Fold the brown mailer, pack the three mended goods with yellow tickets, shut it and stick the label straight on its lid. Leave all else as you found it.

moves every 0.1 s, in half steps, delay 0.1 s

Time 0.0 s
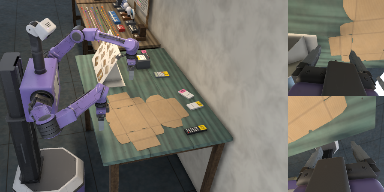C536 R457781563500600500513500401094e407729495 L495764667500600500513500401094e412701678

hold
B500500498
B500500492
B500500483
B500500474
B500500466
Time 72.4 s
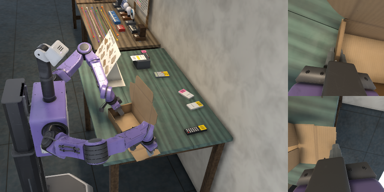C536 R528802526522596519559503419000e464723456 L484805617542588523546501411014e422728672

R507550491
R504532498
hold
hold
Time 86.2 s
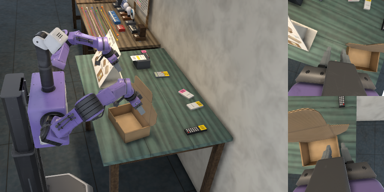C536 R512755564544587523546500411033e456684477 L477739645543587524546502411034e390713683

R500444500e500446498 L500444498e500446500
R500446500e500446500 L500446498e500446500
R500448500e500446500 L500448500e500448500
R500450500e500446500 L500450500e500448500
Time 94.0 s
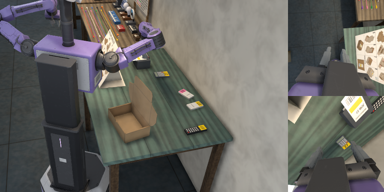C536 R525761734512598513529484594094e530688645 L362715738497587550600502503034e289687677

R600602545484446473500
R600602545484444473500
R600602545484444473500e466580571
R596598544484448475500e460584564
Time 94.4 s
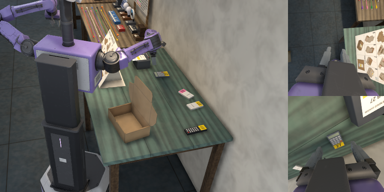C536 R541778741522597508498492600094e526696656 L362715738497587550600502503034e289687677

R569572532488462481500e468568547
R540540518
hold
hold
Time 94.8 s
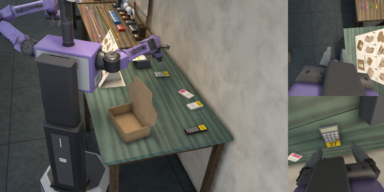C536 R552789746529595506478501598094e521708665 L362715739497587550600502503034e289687677

hold
hold
R519528486500502500500
R536556473500506500500
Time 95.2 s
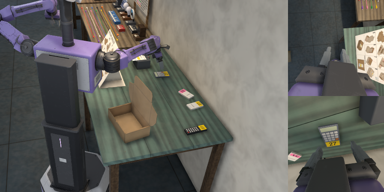C536 R552789746530595507478500597094e521708665 L362715738497587550600502503034e289687677

R539576470
R528578479
R513572491
R504560498
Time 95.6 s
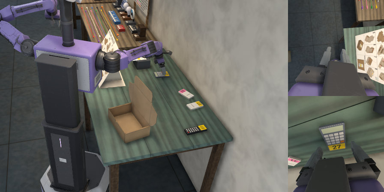C536 R558800742530595506480500598094e521713665 L362715738497587550600502503034e289687677

R500540500
hold
hold
hold
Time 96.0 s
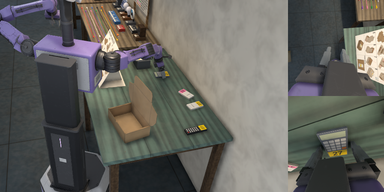C536 R558806742530595506480500598094e519718666 L362715738497587550600502503034e289687677

hold
R500500500500500500492
hold
R500500500500500500492
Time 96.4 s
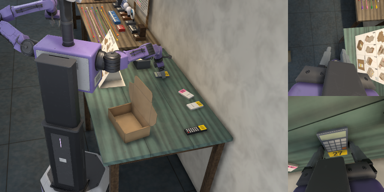C536 R558806742530595506480500598086e519718666 L362715738497587550600502503034e289687677

hold
R500500498500500500492
hold
R500498498500500500492
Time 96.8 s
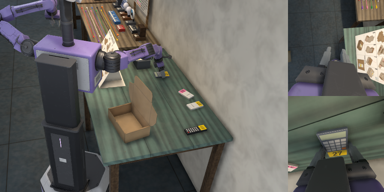C536 R558806742530595506480500598074e519718666 L362715738497587550600502503034e289687677

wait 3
R500500500
hold
R500486500
R500458500
R500424500e522456480
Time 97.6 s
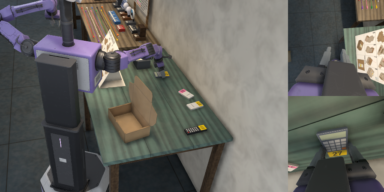C536 R558806742530595506480500598074e519718666 L362715738497587550600502503034e289687677

R500396500e526442472
R500400500e522452478
R500430500e513468487
Re504484496
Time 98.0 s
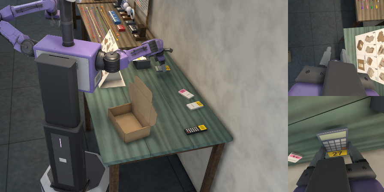C536 R558791742530595506480500598074e523710662 L362715738497587550600502503034e289687677

hold
hold
hold
hold
B492500498
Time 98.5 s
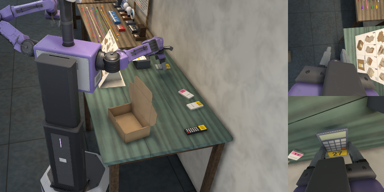C536 R558789742530595506480500598074e523708662 L362715738497587550600502503034e289687677

B479500496
B464500493
B452500492
B442500489
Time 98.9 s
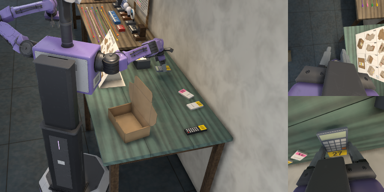C536 R558790734530595505481501598074e522708653 L362716733497587549600502502034e288687671

B436501488
B436501487
B440501488
B448500491
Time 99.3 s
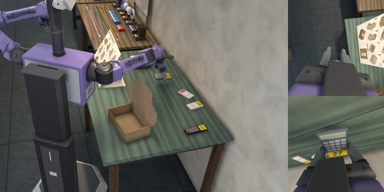C536 R556789704531595505485500599074e518708625 L360715709499587550600502499034e284687651

B460500493
B474500495
B488500495
B496500488
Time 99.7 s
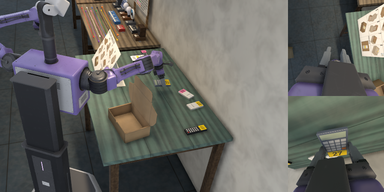C536 R553788683531595504487500599074e514708607 L357714692501586550600501496034e281687637

B498500473
R504502498 B495500454
L503496494 B493500440
L505496491 B491501432
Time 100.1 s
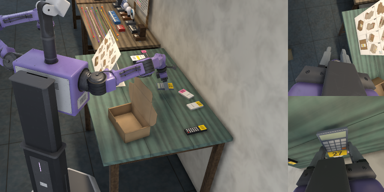C536 R560789672531595501493501600074e515708597 L365715695504587549599501490034e285687643

R501498494 B491501430
B491501435
B493500446
L496500502 B495500461
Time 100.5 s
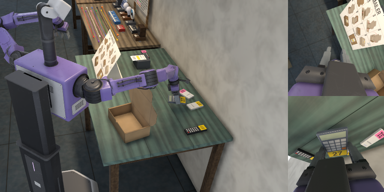C536 R577789633530595496513500599074e518708568 L390715693513587548596502471034e301686658

R498498502 B498500479
R498498504
R497500508 L496502502
L496502502
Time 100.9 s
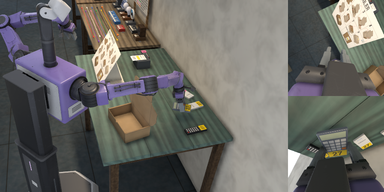C536 R581789618530595494520500598074e518708558 L399715691517587547593502464034e308686663

R498498502
hold
L500498498
hold
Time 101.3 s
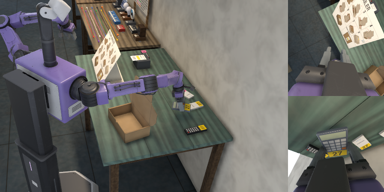C536 R581789619530595494520500598074e518708559 L399715692517587547593502464034e308687663

hold
R477460490500506500500
R454418480500514500500
R433382470500518500500
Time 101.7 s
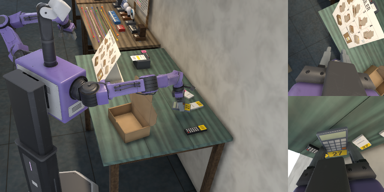C536 R580788619530595494520500598074e518707558 L399715692517587547593502464034e308687663

R423370467500522500500e501420426
R421370465498522500500e496430430
R423370467498522502500
R425370467498522502500
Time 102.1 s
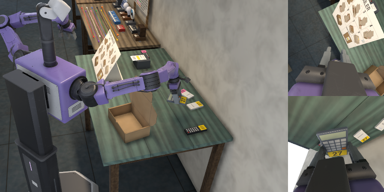C536 R569769614530595492530499595074e519694546 L398715691517587547593502464034e308686663

R425370467498522502500
R423368467498522500500
R423370465498522500500e474440460
R421372465498522500500e473444464
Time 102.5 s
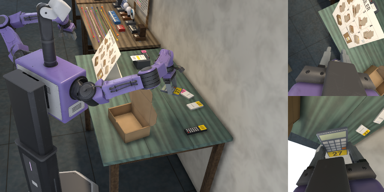C536 R557749609529595488541499591074e516684537 L399715692517587547593502464034e308687663

R417382465498522502500e471446466
R404406462498522502500e469448465
R388434458498522502500e466452461
R371464453498522500500e466458457
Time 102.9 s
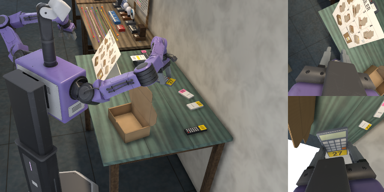C536 R544730604527595485552499586074e511675530 L399715692517587547593502464034e308687663

R359482450498524500500e468464459
R355492449496524502500e478478462
R353496449498524502500e489494467
R355500451498522502500e497506472
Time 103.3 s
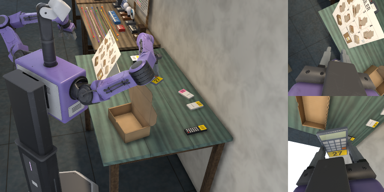C536 R523725597525595482562498579074e507670523 L398715692517587547593502464034e308687663

R361506452498522502500e504514482
R386534460498522502500e516528497
R415566470498522502500e525536508
R448606481498522502500e532544517
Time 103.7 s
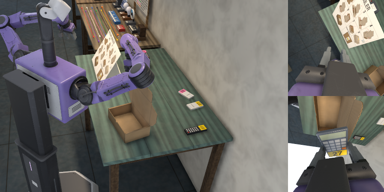C536 R502726590523595479571499571074e507671519 L398715692517587547593502464034e308687663

R471630489500522502500e532548523
R483646493500522502500e533548529
R486650495502522500500e529544536
R488652495502522500500
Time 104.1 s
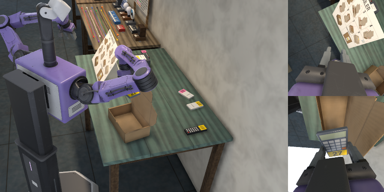C536 R495744587519595475579500561074e512678523 L399715692517587547593502464034e308687663

R488652495502520500500
R488652495502520502500e525552550
R490646497502518502500e523554552
R492606497502514500500e517542537
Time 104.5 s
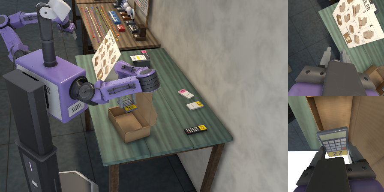C536 R493768587516595473586500551074e516685531 L398715692517587547593502464034e308687663

R496560498502508500500
hold
hold
hold
